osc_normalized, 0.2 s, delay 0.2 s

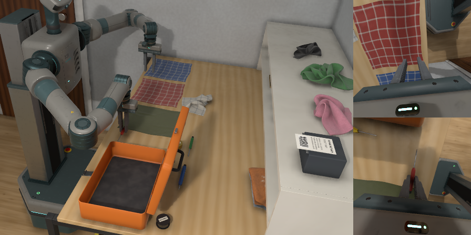R 446 -178 42, 0 0 -100, -100 0 0, 14. L 438 364 97, 0 0 -100, -100 0 0, 36. Base. Camera 875 -1472 1068, -11 81 -57, 98 18 6

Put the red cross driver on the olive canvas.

[0.045, 0.238, 0.003, 0.000, 0.000, 0.000, 1.00, 0.001, 0.002, -0.001, 0.000, 0.000, 0.000, 0.44, 0.000, 0.000, 0.000]
